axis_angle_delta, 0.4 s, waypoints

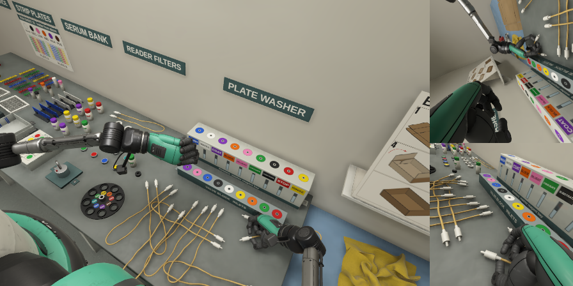R 448 -278 -4, -28 31 -91, 73 68 1, 4, tips 18 33 106, 18 61 108, 7 43 74, -10 40 66, -21 39 60. L 485 -31 240, 91 -24 -33, 25 97 -1, 6, tips 17 -32 106, 18 -62 108, 6 -44 74, -10 -40 66, -21 -39 59. Base. Camera 77 -306 754, 63 32 -70, 51 -86 7

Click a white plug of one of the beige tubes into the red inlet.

right position: -0.2 0.1 -0.2; gripper: 0.0; thumb: 0.0 0.3 0.0; index: 0.1 -0.9 0.0; middle: 0.0 0.0 0.0; ring: 0.0 0.1 0.0; little: 0.0 0.0 0.0
left position: 0.0 0.0 0.0; thumb: 0.0 0.0 0.0; index: 0.0 0.0 0.0; middle: -0.1 0.0 0.0; ring: 0.0 0.0 0.0; little: 0.0 0.0 0.0
base: 0.0 0.0 0.0
